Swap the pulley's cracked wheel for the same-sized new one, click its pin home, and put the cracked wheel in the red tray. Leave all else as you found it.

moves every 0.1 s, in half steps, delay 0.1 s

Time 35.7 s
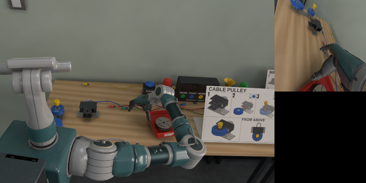C538 R523718488501600506416497554096t515488623i524605624m507606626r490541564l478540558e565676395

R390498479498482501500
R390498479498480500500r500499501e481512536
R390498479500480500500l501499501e478510540
R390498479500482500500e475512541
R390498479500482500500e467514550
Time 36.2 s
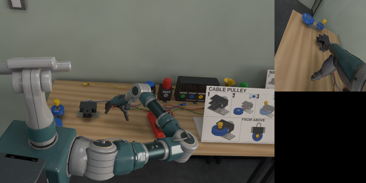C538 R494718482500600505408498538096t515488623i524605624m507606626r490540566l478539559e561679404

R390498479498480500500e462514553
R390498479498480501500
R390500479498482501500
R390498479500482500500
R390498479500480500500
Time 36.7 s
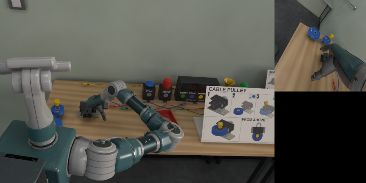C538 R465718478499600503402499522096t515488623i524605624m507606626r490540566l479539560e550683418

R392500480500480500500
R394502480498482500500e436508552
R396504480498482500500e432506549
R398506481500484500500e429506544
R404510480500484500500e429508538
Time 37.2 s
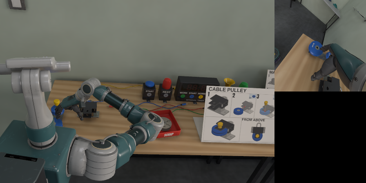C538 R437718473499600502400499504096t515488623i524605624m507606626r490540566l479539560e532685433

R414512483500486500500e435508531
R435512486500488500500
R455508491500492502500
R477504494
hold
